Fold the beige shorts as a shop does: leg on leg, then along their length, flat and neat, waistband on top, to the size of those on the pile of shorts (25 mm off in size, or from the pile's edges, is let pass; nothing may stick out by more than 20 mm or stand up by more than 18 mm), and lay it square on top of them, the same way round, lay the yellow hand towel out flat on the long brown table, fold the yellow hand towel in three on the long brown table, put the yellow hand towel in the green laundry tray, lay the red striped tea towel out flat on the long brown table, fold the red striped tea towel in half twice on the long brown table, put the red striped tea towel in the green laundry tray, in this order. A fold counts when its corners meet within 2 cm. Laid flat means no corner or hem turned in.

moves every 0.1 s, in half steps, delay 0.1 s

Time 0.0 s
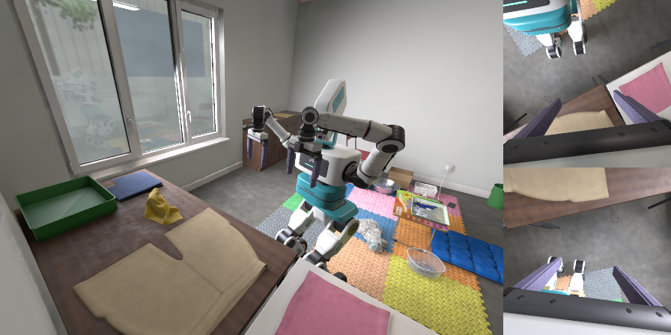C524 R512613522500600500447500585128e522559595 L556602449500600500553500415128e628550435

hold
B503500496
B510500485
B520499471
R497502501 L496502500 B530499457
B539498445
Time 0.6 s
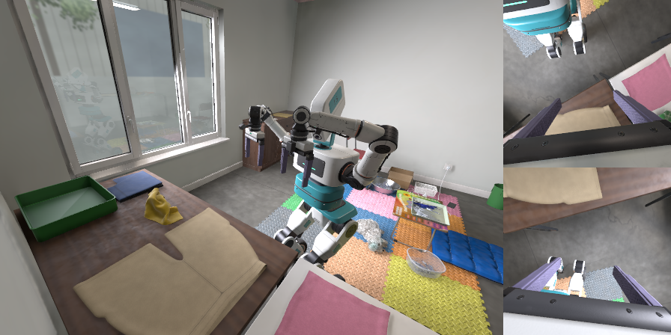C524 R506613525500600500452500588128e521559597 L546602450500600500548500412128e620550432

B545498437
L497500501 B548497432
R499500502 B549497429
L499500502 B548497429
B546497433
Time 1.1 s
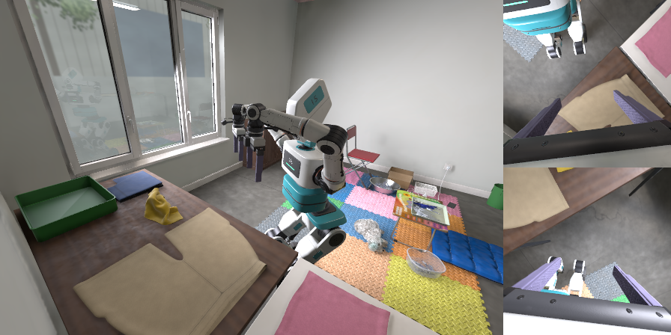C524 R483613544500600500476500597128e516559609 L502602461500600500524500403128e572550425

R500500500 B541497441
B534498451
B525499463
B516500476
R501498496 L503498497 B507500491
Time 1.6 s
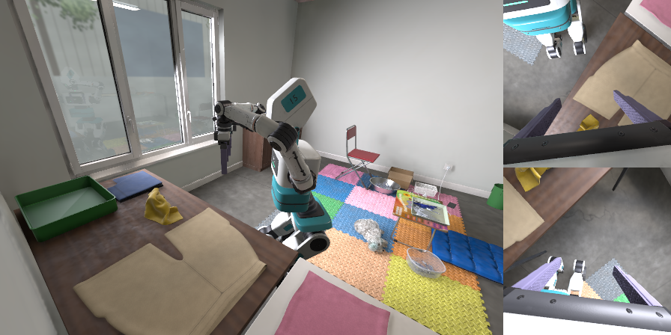C524 R469614562500600500495500600128e514559620 L473602477501600500505500400128e531550429

B503500505
B506500517
B512500527
R496502499 L497502497 B517501537
B521501547
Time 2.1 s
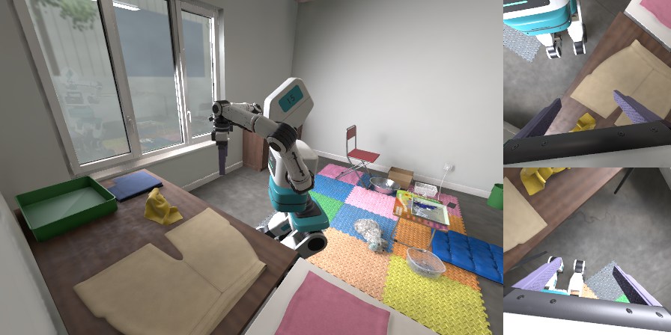C524 R463613556500600500490500599128e507559618 L471602471500600500510500401128e529550427

B525501555
B529501563
R498502499 L500502500 B531502569
B533502573
B534503576
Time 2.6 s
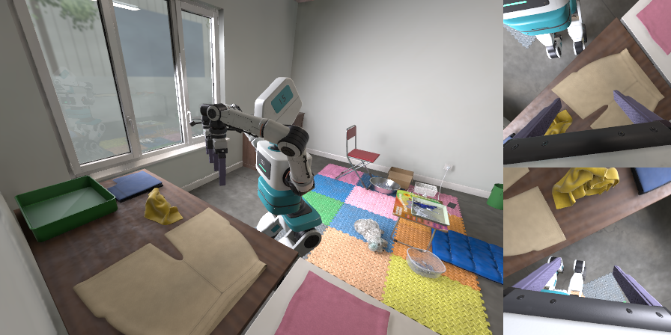C524 R443614527500600500467500594128e474559599 L471602446500600500533500406128e538550418

R501500498 B534503577
B534502576
B533502574
B531502571
B529502566
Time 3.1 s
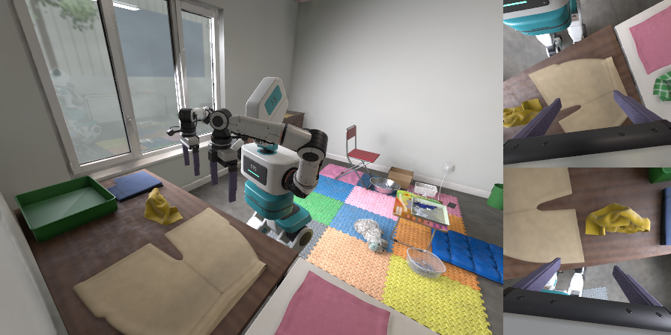C524 R429614486500600500441500581128e437559564 L479602417500600500559500419128e551550409

B526502559
R499500502 B523501551
B518501542
B514500532
R501498503 L499498502 B509500521
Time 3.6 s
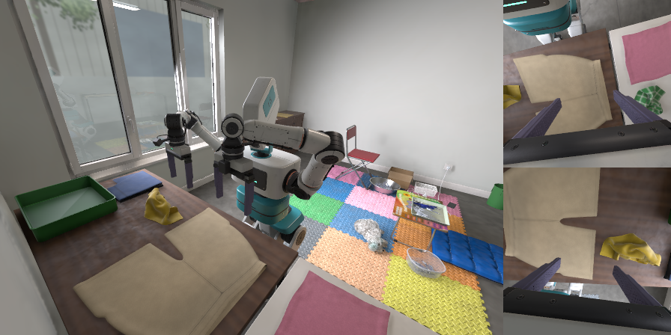C524 R427614456500600500426500567128e418559532 L490602398500600500574500433128e563550405

B504500510
R499500504
hold
hold
hold
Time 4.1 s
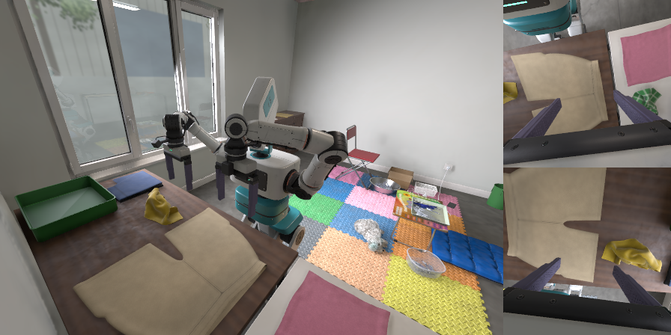C524 R427614453500600500424500565128e415559526 L492602397500600500576500435128e565550405

hold
R478518474494500504493 L488522480497500501493
R456536447487500510487 L477544459494500504487
R448546435485498511500 L475554449496498505500
R450544436484498513481e493512480 L476552452495498507481e491530467
R451542438484500513500e495510479 L475550454493498506500e491530469
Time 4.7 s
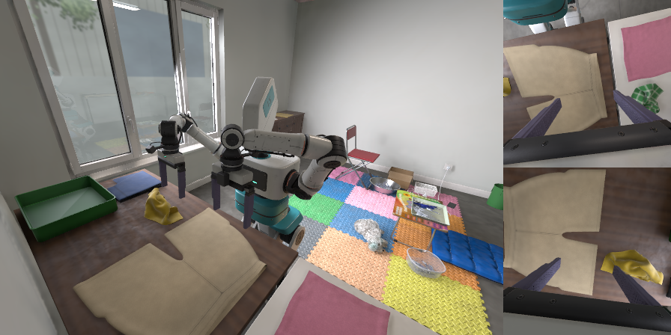C524 R420620444494600493424500565128e413562523 L488610389498600498576500435128e563553401

R449542437484500513493e492516477 L476552452493498506491
R447542437484498513500e490518477 L474552451493500506500
R449542437484498513494e490520477 L473550453494500504493
R449542437484500513500e490522475 L474550451494498504500
R449542437482500512493e492522476 L476552452492498505494
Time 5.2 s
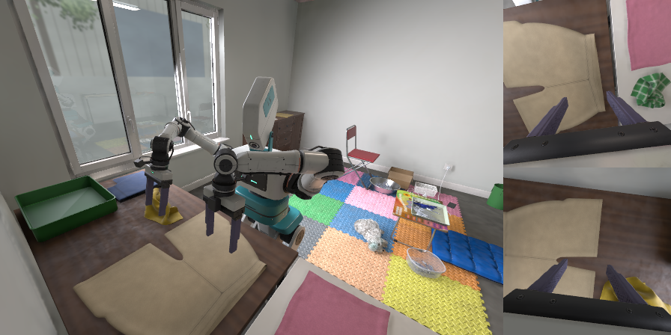C524 R406632427483596479423500564095e411567516 L481624376493599492577500436095e559560394

R449542437482498512500e493522474 L476552452492500505500e489534474
R449542437484498513494 L475550454493500506493e487540472
R448544435484498513500 L474550451493498506500
R450542436482498512493 L474550451493498506494
R449540437482500512500 L473550453493498506500
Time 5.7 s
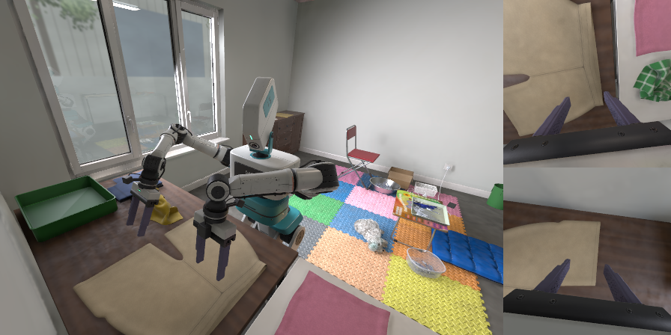C524 R392644409473590466422500563082e409574507 L474638363489598486578499437082e554569388

R449542437484500513494 L475552454493498506493
R449542437484500513500 L476552452493500506500
R447542437482498512493 L474550451493500506494
R447542437482498512500 L473550453493498506500
R449542437484500513494e501558460 L475552454493498506493
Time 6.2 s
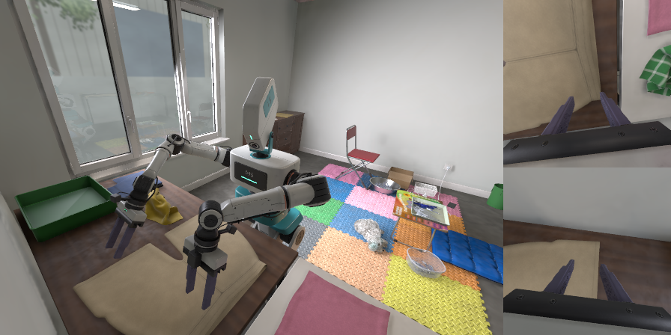C524 R378655392464580453422501562062e408584497 L467652350484597481578500438063e548577384

R450542436484500513500e506562457 L476552452493500506500
R450542436484498513493e514560454 L474550451492500505494
R447542437484498513500 L474550451494498504500
R452538441485500511500 L476546456494498504500
R471524463488500508500 L487530473
